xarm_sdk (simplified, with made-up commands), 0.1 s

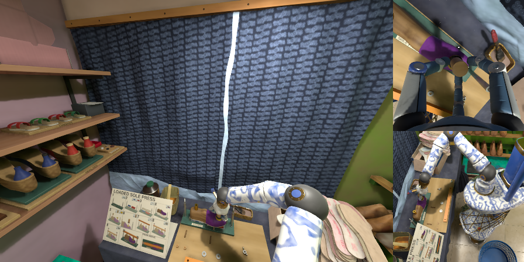R 551 -133 885, 35 -11 -93, -28 -96 0, 38, tips 0 -27 146, 24 13 147, -23 13 146. Base. Head -13 21. Camera 31 130 1633, 91 -21 -36, -22 -97 0
arm.set_servo_cartesian([551.1, -132.9, 884.5, 179.8, -21.6, -16.2])
arm.set_gripper_position(229)
arm.move_thumb(0.0, -27.1, 146.3)
arm.move_index(24.1, 13.5, 146.7)
arm.move_middle(-23.3, 13.4, 146.5)
base.move(0.0, 0.0, 0.0)
head.move(-12.9, 21.2)

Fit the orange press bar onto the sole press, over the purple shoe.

arm.set_servo_cartesian([551.1, -132.9, 890.4, 179.8, -21.6, -16.2])
arm.set_gripper_position(244)
arm.move_thumb(0.0, -30.2, 146.3)
arm.move_index(26.3, 15.0, 146.7)
arm.move_middle(-26.1, 15.3, 146.4)
